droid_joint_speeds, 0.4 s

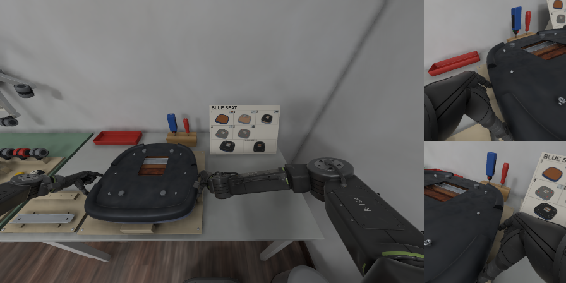R joints 71 24 -107 103 19 -50 120, 482 65 870, -2 49 -87, 100 3 -1, 60, tips 8 -11 103, 9 88 104, 5 37 62, -9 33 56, -18 33 50. L joints 50 75 -81 57 154 -46 -48, 479 521 870, -1 -49 -87, -100 2 0, 61, tips 8 11 103, 9 -90 103, 5 -36 62, -8 -34 56, -18 -33 50. Torso joints 766. Base. Head 0 42. Camera 136 2 1443, 74 0 -67, 0 -100 0

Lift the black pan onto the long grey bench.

[0.07, 0.04, 0.03, 0.10, 0.08, -0.06, -0.03, 0.23, 0.010, 0.000, -0.001, 0.007, 0.001, 0.000, 0.000, 0.000, 0.000, 0.000, 0.000, 0.000, 0.000, 0.000, 0.000, 0.07, 0.10, 0.01, 0.15, -0.10, 0.01, 0.12, 0.25, 0.011, -0.002, 0.000, 0.009, 0.003, -0.001, 0.000, 0.000, 0.000, 0.000, 0.000, 0.000, 0.000, 0.000, 0.000, 0.000, 0.000, 0.000, 0.000, 0.00, 0.00]
